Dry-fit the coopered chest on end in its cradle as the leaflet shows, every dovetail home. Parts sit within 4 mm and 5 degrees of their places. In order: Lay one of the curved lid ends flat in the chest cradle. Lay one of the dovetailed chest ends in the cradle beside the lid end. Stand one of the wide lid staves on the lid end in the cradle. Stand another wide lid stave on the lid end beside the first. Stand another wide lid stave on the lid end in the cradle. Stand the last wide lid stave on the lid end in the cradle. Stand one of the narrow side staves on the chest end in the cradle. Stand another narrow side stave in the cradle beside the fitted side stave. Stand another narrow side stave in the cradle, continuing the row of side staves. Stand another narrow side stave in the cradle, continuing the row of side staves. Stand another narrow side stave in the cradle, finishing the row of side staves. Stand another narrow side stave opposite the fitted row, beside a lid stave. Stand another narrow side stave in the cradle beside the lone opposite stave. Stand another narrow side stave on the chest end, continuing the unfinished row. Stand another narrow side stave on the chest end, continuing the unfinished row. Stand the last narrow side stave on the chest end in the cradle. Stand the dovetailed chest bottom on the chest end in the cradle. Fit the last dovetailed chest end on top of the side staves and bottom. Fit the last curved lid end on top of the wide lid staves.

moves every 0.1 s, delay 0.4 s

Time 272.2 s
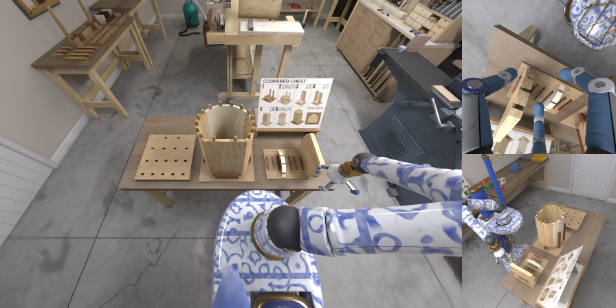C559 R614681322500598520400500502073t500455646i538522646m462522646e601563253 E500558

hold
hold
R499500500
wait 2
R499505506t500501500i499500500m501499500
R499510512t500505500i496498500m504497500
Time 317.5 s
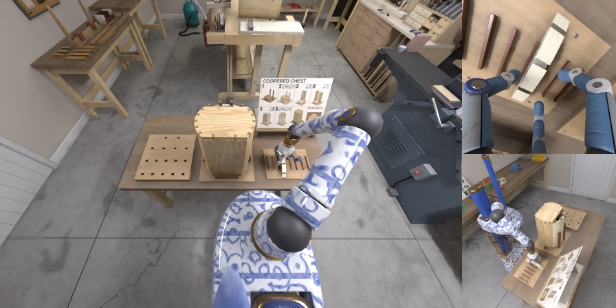C559 R576712368500600500400500502063t500461647i535520646m465520646e584583321 E500558

Rt500505500i496497500m504498500
Rt500501500i496497500m504498500
Ri496497500m504498500
Rt500499500i496498500m504498500
Ri496498500m504498500
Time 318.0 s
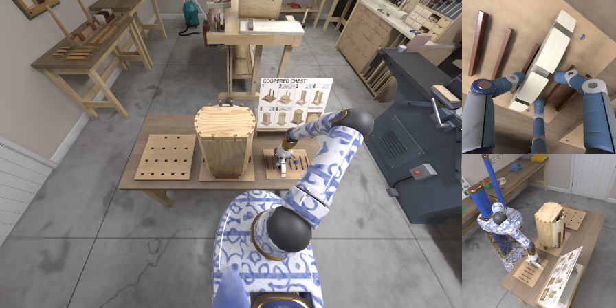C559 R576715368501600500400501503050t500468647i529517646m471517646e583585323 E500558

Ri496498500m504498500
Ri496498500m504497500
Ri496498500m504497500
Ri496498500m504497500
Ri496498500m504498500
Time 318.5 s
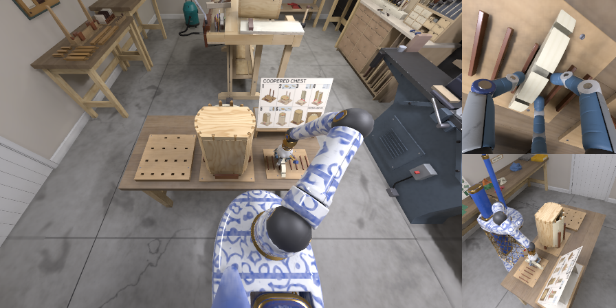C559 R576715368501600500400501503042t500467647i523513646m477514646e583585323 E500558

Ri496498500m504498500
Ri496498500m504498500
Ri496497500m504498500
Ri496497500m504498500
Ri496497500m504498500
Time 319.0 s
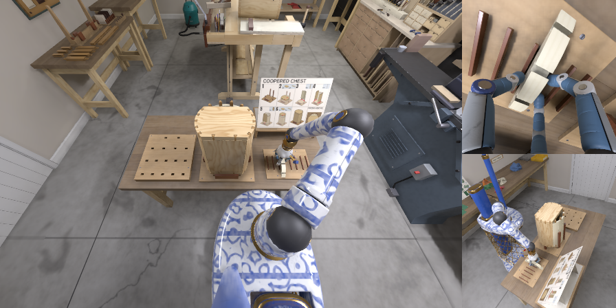C559 R576715368501600500400501503034t500467647i518511647m482511646e583585323 E500558

Ri496498500m504497500
Ri495498500m504497500
Ri495498500m504497500
Ri495497500m505497500
Ri495497500m505497500
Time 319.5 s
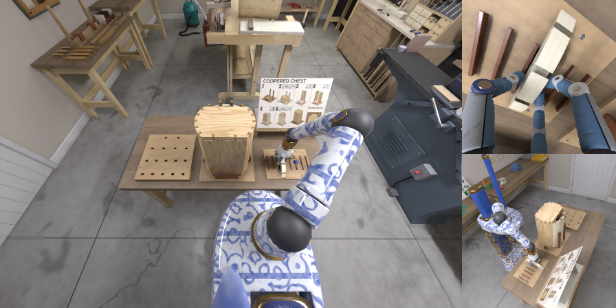C559 R576715368501600500400501503026t500467647i513507647m487508647e583585323 E500558

R500499500i499499499m505497499
R500495500t500502499i498498499m502498499
R500491500t500514496i487491491m513492491
R500486500t500524491i475485480m524485480
R500483500t500531486i469481471m531481471
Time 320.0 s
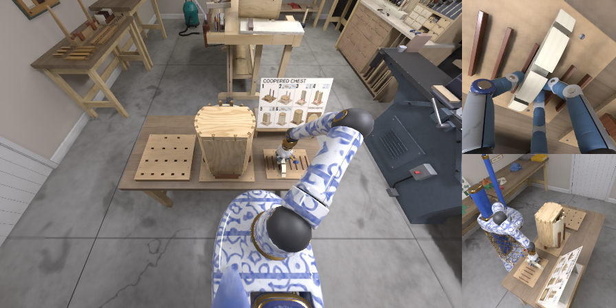C559 R576715368500600500400501503019t500466647i508505647m493505647e583585323 E500558

R500481500i470482472m530482472
R500482500
R500489500
Rt500528487
hold
